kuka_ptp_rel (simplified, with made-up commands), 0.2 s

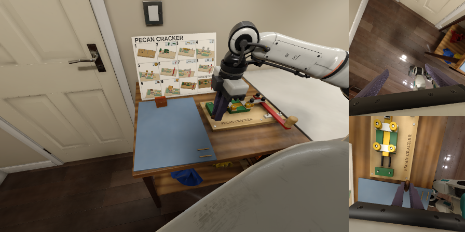R joints 82 77 -70 121 -85 101 -27, 362 -350 92, 0 0 -100, -94 34 1, 17. L joints 145 73 -123 118 113 -102 62, 347 349 190, 0 0 -100, 33 -94 0, 128. Torso joints 325. Base. Head -29 46. Camera 140 -40 445, 61 -34 -72, -49 -87 0

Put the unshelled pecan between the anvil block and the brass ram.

R: PTP_REL {A1 0.41, A2 -0.12, A3 -1.12, A4 -8.94, A5 -1.77, A6 -0.32, A7 -9.15}
R: GRIP(7.0)
L: PTP_REL {A1 -0.09, A2 0.03, A3 -0.06, A4 -0.02, A5 -0.09, A6 0.08, A7 -0.07}
